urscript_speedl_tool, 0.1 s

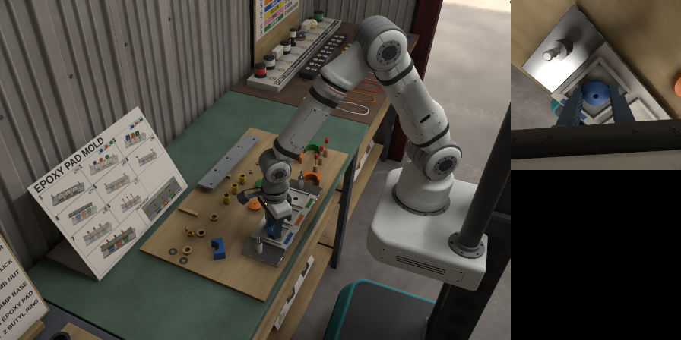R 48 935 904, 1 100 0, -43 1 91, 35. Base. Camera 986, 0 63 78, 100 0 0

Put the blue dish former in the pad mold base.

speedl(in_tool([-0.004, -0.002, 0.009, 0.00, 0.00, 0.00]), a=5)
rq_move(186)
set_base([0.000, 0.000, 0.00])
